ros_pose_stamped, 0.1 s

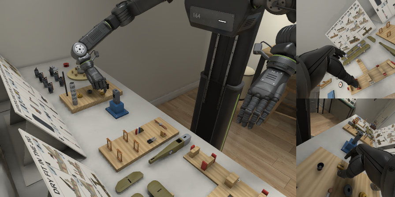R 430 -332 857, -21 1 -98, 5 100 0, 26, tips 12 12 105, 13 66 105, 5 37 63, -8 34 56, -17 33 50. L 395 327 1076, 0 0 -100, -100 0 0, 81, tips 13 10 103, 18 -89 104, 3 -90 105, -11 -90 102, -24 -88 86. Base. Camera 884 454 1384, -59 -60 -54, -73 68 4
right_pose: {position: {x: 0.4296, y: -0.3319, z: 0.8574}, orientation: {x: -0.022, y: -0.994, z: -0.004, w: 0.105}}
right_gripper: {position: 0.0264}
right_thumb: {thumb_x: 0.0122, thumb_y: 0.0123, thumb_z: 0.1047}
right_index: {index_x: 0.0126, index_y: 0.0660, index_z: 0.1052}
right_middle: {middle_x: 0.0049, middle_y: 0.0366, middle_z: 0.0626}
right_ring: {ring_x: -0.0082, ring_y: 0.0337, ring_z: 0.0555}
right_little: {little_x: -0.0175, little_y: 0.0331, little_z: 0.0504}
left_pose: {position: {x: 0.3949, y: 0.3272, z: 1.0759}, orientation: {x: 0.707, y: -0.707, z: 0.000, w: 0.001}}
left_gripper: {position: 0.0806}
left_thumb: {thumb_x: 0.0126, thumb_y: 0.0103, thumb_z: 0.1033}
left_index: {index_x: 0.0178, index_y: -0.0890, index_z: 0.1043}
left_middle: {middle_x: 0.0033, middle_y: -0.0895, middle_z: 0.1053}
left_ring: {ring_x: -0.0106, ring_y: -0.0901, ring_z: 0.1021}
left_little: {little_x: -0.0236, little_y: -0.0879, little_z: 0.0857}
base: {forward: 0.0000, left: 0.0000, turn_left: 0.000}

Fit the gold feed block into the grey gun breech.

right_pose: {position: {x: 0.4300, y: -0.3311, z: 0.8447}, orientation: {x: -0.018, y: -0.994, z: -0.003, w: 0.105}}
right_gripper: {position: 0.0194}
right_thumb: {thumb_x: 0.0122, thumb_y: 0.0166, thumb_z: 0.1046}
right_index: {index_x: 0.0126, index_y: 0.0618, index_z: 0.1052}
right_middle: {middle_x: 0.0049, middle_y: 0.0359, middle_z: 0.0628}
right_ring: {ring_x: -0.0083, ring_y: 0.0339, ring_z: 0.0560}
right_little: {little_x: -0.0172, little_y: 0.0331, little_z: 0.0505}
